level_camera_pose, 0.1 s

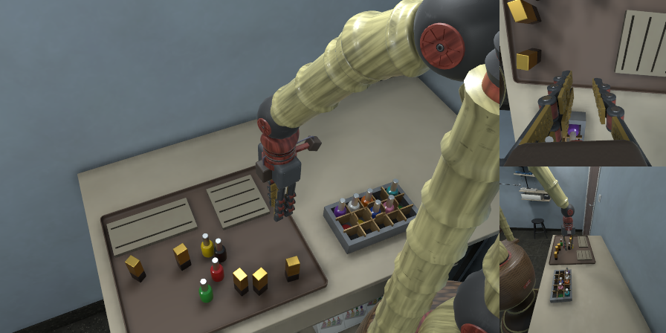R 37 862 620, 1 100 1, -49 0 87, 28. Base. Camera 1011, -3 76 65, 100 3 0
R509715405501600501451500587028 B500500500

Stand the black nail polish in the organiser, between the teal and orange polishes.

R496716401499600500456499590028
